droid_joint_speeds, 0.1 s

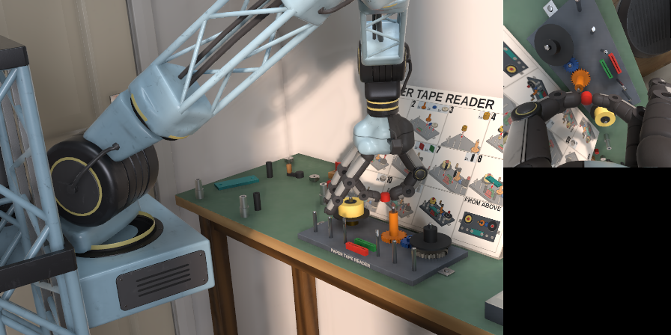R joints 51 51 71 120 -59 57 -100, 612 22 100, 0 2 -100, -89 46 1, 16, tips 0 -22 158, 30 111 168, 0 18 160, -30 106 171. Torso joints 459. Base. Camera -196 -1006 621, 43 85 -32, 87 -48 -9

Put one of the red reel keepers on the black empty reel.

[0.28, 0.10, -0.05, -0.18, -0.03, 0.08, -0.44, 0.99, 0.000, 0.000, 0.000, 0.000, 0.000, 0.000, 0.000, 0.000, 0.000, 0.000, 0.000, 0.000, -0.007, 0.000, 0.000, 0.00]
